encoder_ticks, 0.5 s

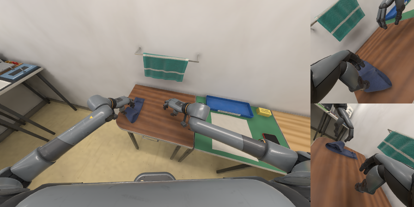R joints 13 61 -49 125 18 -31 34, 500 -101 893, 24 19 -95, 72 62 31, 39, tips 17 19 124, 26 75 125, 6 75 125, -15 75 121. L joints 8 53 -31 122 40 -49 11, 522 161 889, 12 -9 -99, -78 61 -15, 44, tips 16 -16 123, 26 -77 125, 6 -77 125, -15 -78 121. Torso joints 694. Base. Head -2 52. Camera 126 -2 1442, 62 -2 -78, -3 -100 0
2195,2741,1492,3468,2258,1696,2438,39,17,19,124,26,75,125,6,75,125,-15,75,121,2137,2648,1692,3437,2503,1493,2173,44,16,-16,123,26,-77,125,6,-77,125,-15,-78,121,694,0,0,2048,2030,2634

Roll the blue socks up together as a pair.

2195,2741,1492,3468,2259,1697,2438,39,17,19,124,26,74,125,6,75,125,-15,75,121,2063,2695,1662,3369,2648,1759,1951,47,17,-16,123,26,-78,125,6,-77,125,-15,-77,121,694,0,0,2048,2030,2634
